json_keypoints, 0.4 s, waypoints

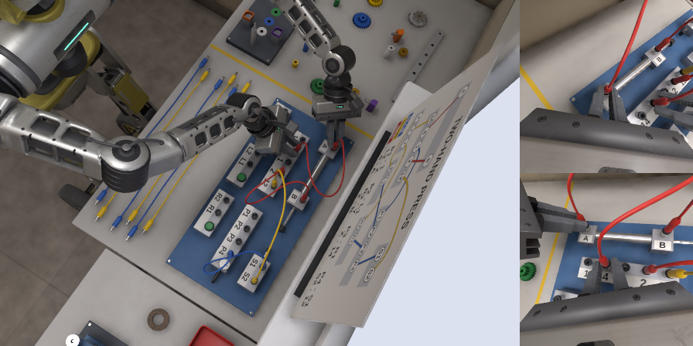R 572 135 68, 60 21 -77, 32 -95 -1, 19. L 652 205 68, 41 -50 -77, -78 -63 0, 11. Base. Camera 649 -335 1163, -10 32 -94, 86 50 8
{"right": {"points": [499.1, 109.9, 159.8, 565.5, 153.7, 67.9, 578.0, 117.2, 67.6]}, "left": {"points": [603.6, 265.0, 159.8, 640.3, 195.3, 68.0, 664.1, 214.5, 68.0]}, "base": [0.0, 0.0, 0.000]}

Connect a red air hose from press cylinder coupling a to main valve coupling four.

{"right": {"points": [498.9, 111.6, 167.7, 564.5, 154.2, 74.6, 576.9, 117.7, 74.6]}, "left": {"points": [604.2, 264.8, 158.1, 645.3, 198.9, 66.0, 660.8, 211.5, 66.1]}, "base": [0.1, 0.1, 0.000]}
